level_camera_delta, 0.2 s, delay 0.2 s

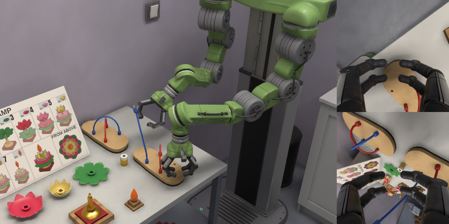R -71 991 1527, -65 68 -34, 76 52 -39, 29, tips 18 -22 131, 18 23 131, -18 23 131, -18 -23 131. L 71 1074 1308, 1 100 -6, -99 1 -13, 23, tips 18 20 130, 18 -20 130, -18 -19 130, -18 20 130. Base. Camera 1133, 2 52 85, 100 -3 0

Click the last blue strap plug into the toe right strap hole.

R509465481447516508500i500501500m500500500r500500500 L491511499506499501500i500500500m500500500r500500500 B500500500
